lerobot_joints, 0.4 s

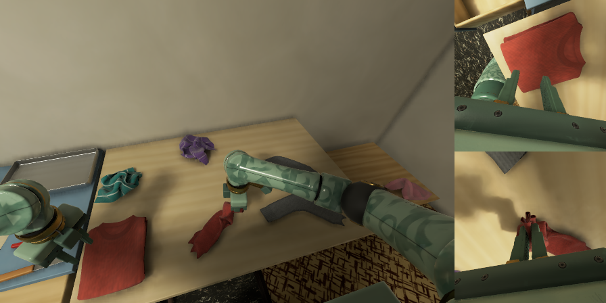R joints 46 26 -65 88 83 -108 12, 436 -140 855, -1 0 -100, -97 24 1, 7. L joints 75 62 -94 117 99 -90 -37, 373 284 951, -1 0 -100, 86 -52 -1, 36. Torso joints 419. Base. Head -15 45. Camera 119 -21 1458, 68 -18 -71, -26 -97 0
{"right_j1.pos": 46.0, "right_j2.pos": 26.3, "right_j3.pos": -65.1, "right_j4.pos": 88.4, "right_j5.pos": 83.4, "right_j6.pos": -107.7, "right_j7.pos": 11.5, "right_grip.pos": 6, "left_j1.pos": 74.5, "left_j2.pos": 62.2, "left_j3.pos": -94.4, "left_j4.pos": 117.5, "left_j5.pos": 98.7, "left_j6.pos": -90.1, "left_j7.pos": -36.6, "left_grip.pos": 33, "t1.pos": 418.8, "forward.pos": 0.0, "left.pos": 0.0, "turn_left.pos": 0.0, "pan.pos": -14.9, "tilt.pos": 45.1}

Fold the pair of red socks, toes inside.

{"right_j1.pos": 42.9, "right_j2.pos": 27.8, "right_j3.pos": -64.4, "right_j4.pos": 84.5, "right_j5.pos": 78.4, "right_j6.pos": -100.7, "right_j7.pos": 4.1, "right_grip.pos": 6, "left_j1.pos": 74.5, "left_j2.pos": 62.2, "left_j3.pos": -94.4, "left_j4.pos": 117.5, "left_j5.pos": 98.7, "left_j6.pos": -90.1, "left_j7.pos": -36.6, "left_grip.pos": 33, "t1.pos": 418.8, "forward.pos": 0.1, "left.pos": -0.2, "turn_left.pos": 0.0, "pan.pos": -14.9, "tilt.pos": 45.1}
